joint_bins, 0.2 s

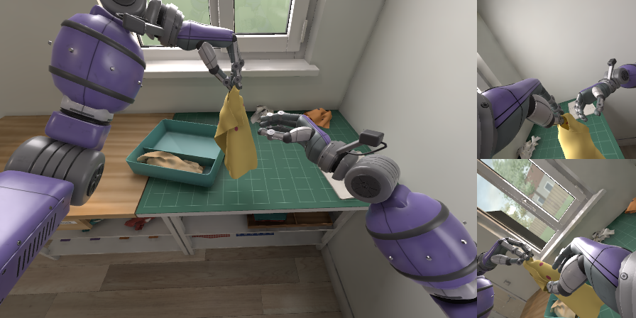R joints 41 36 -19 123 56 -30 79, 510 -45 280, 16 99 -2, 99 -16 0, 27, tips 15 25 124, 21 67 125, 4 67 125, -13 67 122. L joints 92 20 -25 83 87 -87 -20, 562 25 353, -2 -41 -91, -35 86 -38, 0, tips 16 -38 125, 23 -51 126, 3 -46 125, -13 -47 122. Torso joints 430. Base. Head 2 45. Camera 168 3 515, 71 3 -71, 4 -100 0

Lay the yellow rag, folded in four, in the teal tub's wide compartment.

125 106 128 131 99 120 137 66 128 128 128 128 128 128 128 128 128 128 128 128 128 128 128 128 128 128 128 0 128 128 128 128 128 128 128 128 128 128 128 128 128 128 128 128 128 128
